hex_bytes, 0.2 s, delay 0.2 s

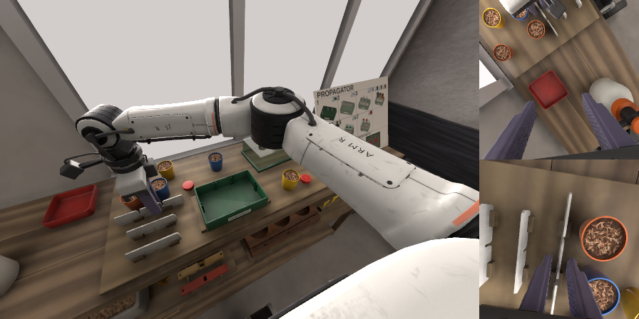R -241 403 255, -1 100 0, -44 0 90, 22. L -458 127 228, 0 100 0, -2 0 -100, 70. Base. Camera 1245, 0 66 75, 100 0 0

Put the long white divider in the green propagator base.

800800800800800800FFE80080080080080080074E800800800
